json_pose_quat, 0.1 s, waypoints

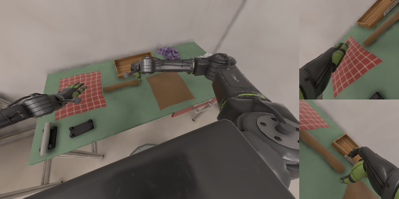R 573 -107 950, 19 0 -98, 97 19 18, 81, tips 16 -2 125, 24 91 125, 6 96 125, -10 40 66, -21 39 59. L 494 242 946, 14 0 -99, -98 16 -14, 30, tips 55 -104 74, 27 -143 97, 4 -153 101, -18 -145 97, -40 -123 85. Base. Head -20 58. Camera 88 -23 1429, 50 -18 -85, -34 -94 0
{"right": {"position": [0.573, -0.107, 0.950], "rotation": [0.072, 0.635, 0.767, 0.060], "gripper": 0.081, "thumb": [0.016, -0.002, 0.125], "index": [0.024, 0.091, 0.125], "middle": [0.006, 0.096, 0.125], "ring": [-0.010, 0.040, 0.066], "little": [-0.021, 0.039, 0.059]}, "left": {"position": [0.494, 0.242, 0.946], "rotation": [0.051, -0.645, 0.761, -0.046], "gripper": 0.030, "thumb": [0.055, -0.104, 0.074], "index": [0.027, -0.143, 0.097], "middle": [0.004, -0.153, 0.101], "ring": [-0.018, -0.145, 0.097], "little": [-0.040, -0.123, 0.085]}, "base": [0.000, 0.000, 0.000], "head": [-0.348, 1.012]}

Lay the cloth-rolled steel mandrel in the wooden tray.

{"right": {"position": [0.577, -0.090, 0.949], "rotation": [0.082, 0.623, 0.775, 0.067], "gripper": 0.071, "thumb": [0.015, 0.004, 0.124], "index": [0.024, 0.090, 0.125], "middle": [0.006, 0.094, 0.125]}, "left": {"position": [0.494, 0.242, 0.947], "rotation": [0.050, -0.643, 0.763, -0.047], "thumb": [0.056, -0.104, 0.075], "index": [0.027, -0.144, 0.097], "middle": [0.004, -0.154, 0.101], "little": [-0.040, -0.123, 0.086]}, "head": [-0.334, 1.012]}
